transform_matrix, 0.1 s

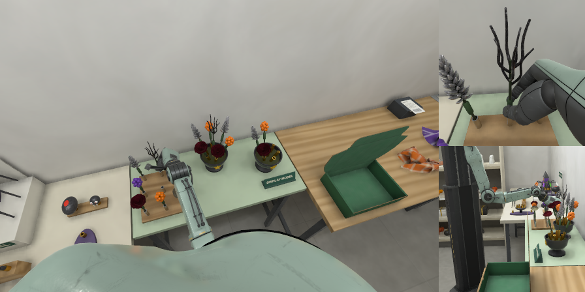R 358 553 117, -26 51 -82, 88 48 2, 0, tips 20 42 149, 22 69 150, 8 53 88, -14 48 78. Base. Head 33 53. Camera 92 41 936, 50 33 -80, 55 -84 0
matrix: -0.402 0.879 -0.256 0.358 0.714 0.476 0.514 0.553 0.573 0.024 -0.819 0.117; gripper: 0.000; thumb: 0.020 0.042 0.149; index: 0.022 0.069 0.150; middle: 0.008 0.053 0.088; ring: -0.014 0.048 0.078
base: 0.000 0.000 0.000
head: 0.577 0.926

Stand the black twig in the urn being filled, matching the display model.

matrix: -0.403 0.879 -0.254 0.359 0.714 0.476 0.513 0.553 0.572 0.026 -0.820 0.140; thumb: 0.021 0.050 0.147; index: 0.023 0.062 0.148; middle: 0.008 0.053 0.085; ring: -0.014 0.048 0.075
